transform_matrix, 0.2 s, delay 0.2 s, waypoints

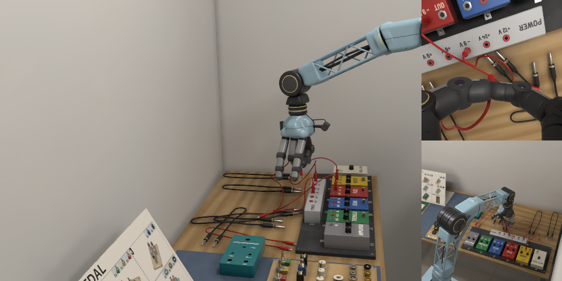R 673 -110 155, -7 4 -100, 20 98 3, 0, tips 0 -11 156, 30 108 170, 0 6 157, -30 97 175. Base. Camera 241 1500 722, 41 -87 -27, -91 -41 -5
matrix: -0.978 0.197 -0.073 0.673 0.194 0.980 0.045 -0.110 0.081 0.029 -0.996 0.155; gripper: 0.000; thumb: 0.000 -0.011 0.156; index: 0.030 0.108 0.170; middle: 0.000 0.006 0.157; ring: -0.030 0.097 0.175
base: 0.000 0.000 0.000

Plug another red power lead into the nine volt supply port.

matrix: -0.909 0.406 0.098 0.663 0.403 0.914 -0.046 -0.198 -0.109 -0.002 -0.994 0.141; thumb: 0.000 0.002 0.148; index: 0.030 0.098 0.175; middle: 0.000 -0.012 0.145; ring: -0.030 0.095 0.176
base: -0.001 0.000 0.000
